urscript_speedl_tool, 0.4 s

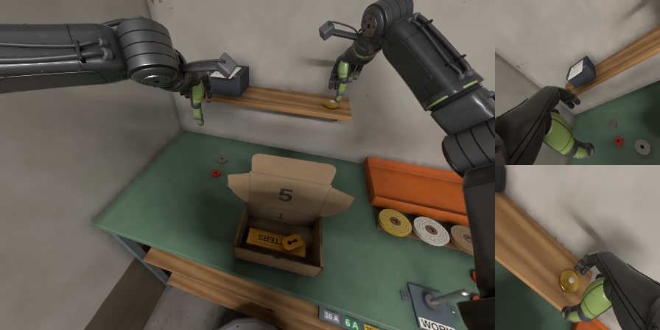R 272 240 575, 1 100 4, 17 -4 99, 70, tips 15 4 125, 24 89 125, 6 89 125, -10 40 66, -22 39 60. L -112 224 446, 1 95 30, -5 30 -95, 75, tips 15 -2 124, 24 -91 125, 6 -92 125, -10 -40 66, -21 -39 60. Base. Camera 594, 0 69 72, 100 0 0

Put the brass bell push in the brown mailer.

speedl(in_tool([-0.012, 0.075, 0.044, 0.00, 0.00, 0.00]), a=5) # right
rq_move(70) # right
set_thumb([0.000, 0.000, 0.000]) # right
set_index([0.000, 0.000, 0.000]) # right
set_middle([0.000, 0.000, 0.000]) # right
set_ring([0.000, 0.000, 0.000]) # right
set_little([0.000, 0.000, 0.000]) # right
speedl(in_tool([0.000, 0.001, -0.001, 0.00, 0.00, 0.00]), a=5) # left
rq_move(56) # left
set_thumb([0.000, 0.000, 0.000]) # left
set_index([0.000, 0.000, 0.000]) # left
set_middle([0.000, 0.000, 0.000]) # left
set_ring([0.000, 0.000, 0.000]) # left
set_little([0.000, 0.000, 0.000]) # left
set_base([0.000, 0.000, 0.000])
